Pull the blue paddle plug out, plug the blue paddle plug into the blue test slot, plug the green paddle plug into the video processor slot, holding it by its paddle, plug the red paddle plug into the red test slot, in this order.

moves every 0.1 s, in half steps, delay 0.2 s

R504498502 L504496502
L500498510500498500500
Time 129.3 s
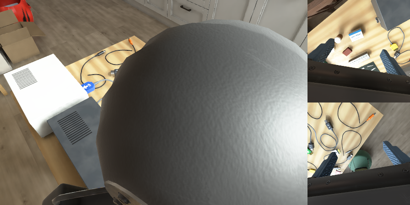C549 R481576443500600500509500600110e573538528 L506577260500600500509500600110e615540196

L492502523500496500500
L480508548500492500500
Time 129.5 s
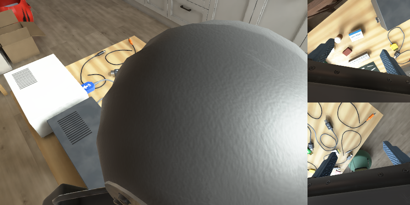C549 R481576443500600500510500600110e573538529 L506577261500600500509500600110e614540197

L469516574500488500460
L458522593500484500460e415476545
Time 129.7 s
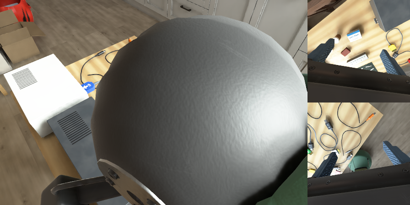C549 R481576443500600500510500600110e573538529 L505577264500600500507500600110e613540197

R502498503 L450524606498480501469e404472555
L447528616498478501500e397472565
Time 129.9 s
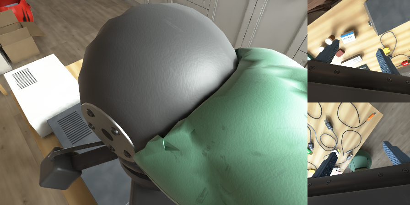C549 R481576443500600500510500600110e573538529 L501580272500600500502500600078e607538200

R504496502 L448528617501478502500e395476574
L450526613501480502500e401484575
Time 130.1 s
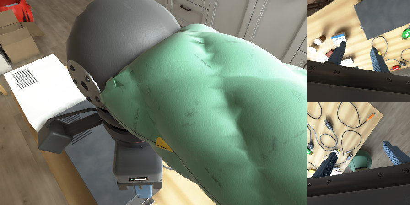C549 R481576443500600500509500600110e573538529 L493584287500600499492501600058e593533209

R503494500 L451526611501480502500e402492579
L450526613501480502500e402494586
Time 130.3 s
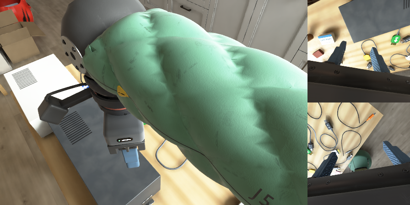C549 R481576443500600500509500600110e573538529 L489587297500600500486501599058e588532213

L449528615501478502500e404498592
L449526615501478502500e407500597
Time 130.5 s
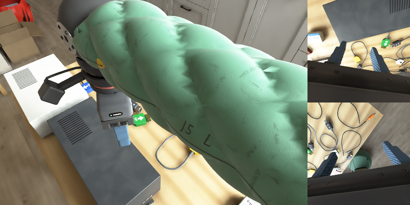C549 R481576443500600500510500600110e573538528 L483590309500600500478500598058e579530220

L449526615500480500500e411506602
L449526615500480500500e412506611
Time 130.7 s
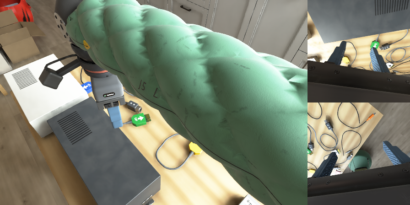C549 R481576443500600500510500600110e573538528 L476594324500600500468500595058e565529234

L447528616500478503500e419508614
L447526613500478503500e424518615
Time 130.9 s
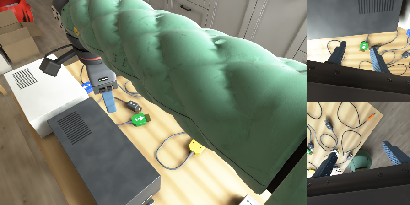C549 R481576443500600500510500600110e573538528 L471597334501600500463501593058e561529239

L448528610501480502500e428524620
L446532611501480502500e431528627
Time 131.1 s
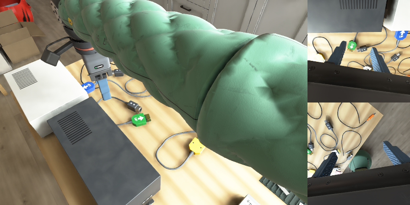C549 R481576443500600500510500600110e573538528 L465600346500600499455501589058e553529250

L446534607501480502500e439532626
L447540598501480502500
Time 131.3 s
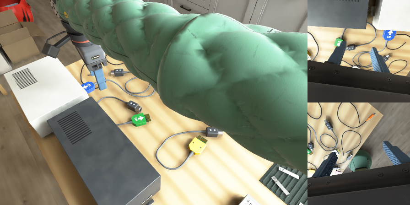C549 R481576443500600500510500600110e573538528 L459604358501600500449501586058e546530262

L450544582500484503500
L460544555500488503500
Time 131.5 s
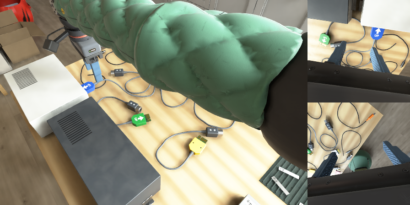C549 R481576443500600500510500600110e573538528 L454608370501600500442501582058e540532274

L473534524
L487516502501498502500
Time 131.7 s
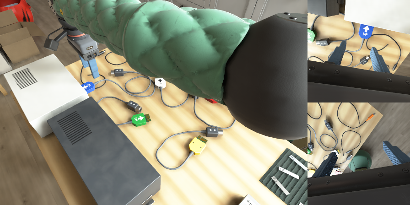C549 R481576443500600500510500600110e573538528 L448614379501600499438501578058e536536285

hold
L502498496
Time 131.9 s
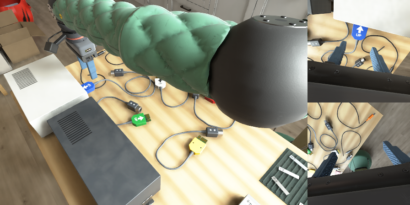C549 R481576443500600500510500600110e573538528 L446617380500600499436501577058e534539290

hold
hold
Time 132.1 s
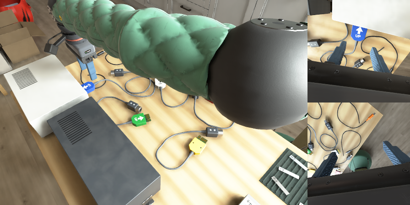C549 R481576443500600500510500600110e573538529 L445617380500600500436500577058e534540290

R502498499
L502496496
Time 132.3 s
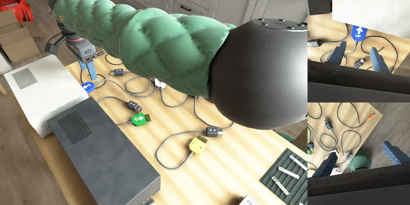C549 R481576443500600500510500600110e573538529 L445618380500600500436500577058e534540290

L503494493
hold
